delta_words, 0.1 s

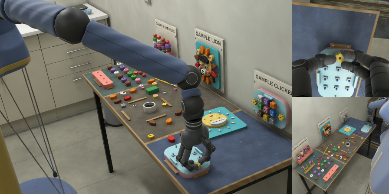R 91 899 1166, 0 100 0, -89 0 -45, 12, tips 0 -21 159, 15 14 161, -15 12 161. Base. Camera 1735, -5 45 89, 99 11 0

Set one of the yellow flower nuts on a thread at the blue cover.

R down 2 away 1 cw 24 close 12t500509496i500493497m500492496 B500500500
